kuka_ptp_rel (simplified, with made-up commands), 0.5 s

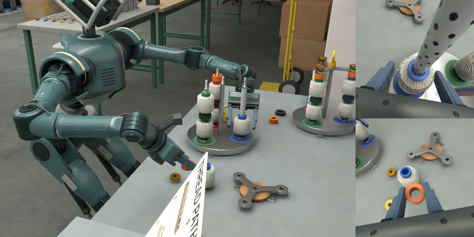R joints 79 73 -74 83 -62 59 -46, 559 -381 118, 50 54 -68, 74 -68 0, 32. L joints 82 17 -79 54 -64 60 -54, 631 -7 82, 12 -73 -67, -99 -17 0, 77. Torso joints 235. Base. Camera 879 -1309 698, -32 85 -41, 93 36 0

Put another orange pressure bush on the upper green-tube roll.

R: PTP_REL {A1 10.80, A2 -3.41, A3 -1.81, A4 13.78, A5 -8.74, A6 0.57, A7 22.36}
R: GRIP(0.7)
L: PTP_REL {A1 0.95, A2 10.60, A3 -0.66, A4 7.73, A5 1.71, A6 0.19, A7 1.29}
L: GRIP(62.7)
